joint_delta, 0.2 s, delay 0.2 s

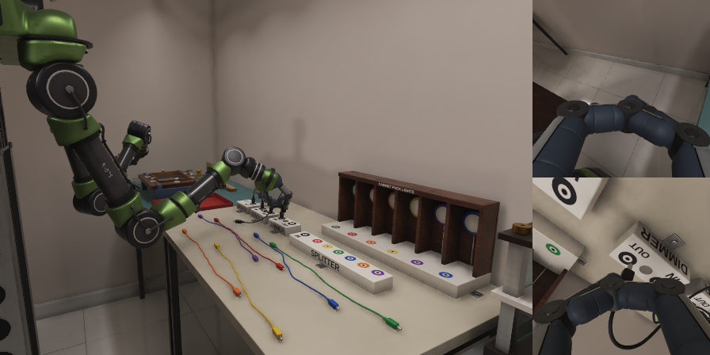R joints -12 18 103 141 67 64, 699 -161 94, 55 5 -84, -61 71 -36, 0, tips 0 -8 144, 12 -22 97, -12 12 144. L joints 34 6 135 148 102 -57, 287 566 175, -54 62 -57, 84 37 -39, 0, tips 0 11 145, 12 21 98, -12 -25 146. Torso joints 552. Base. Camera 82 -1140 419, 48 86 -19, 87 -49 0

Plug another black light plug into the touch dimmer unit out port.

R502535396476437575500t500514492i500500500m500477488 L501500501500500500500t500500501i500500500m500500500 B500500500
